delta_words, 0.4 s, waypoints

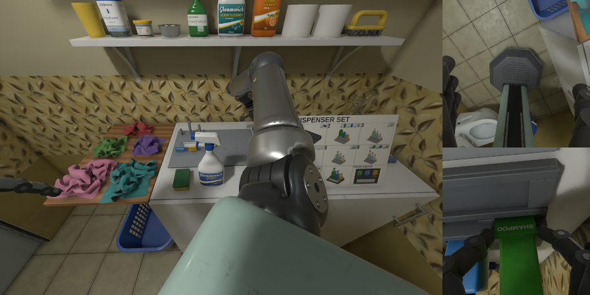R 254 504 739, 57 82 5, -6 -2 100, 46, tips 0 -34 145, 23 87 141, 0 30 146, -23 87 141. L -391 277 100, 0 100 0, 49 0 87, 126, tips 0 76 145, 23 -74 147, 0 -74 147, -23 -74 147. Base. Head -61 42. Camera 1409, 0 68 74, 100 0 0

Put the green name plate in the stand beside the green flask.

R right 3 up 2 close 15t500505499i500500500m500493498r500500500 L right 0 tipaway 0 B500500500
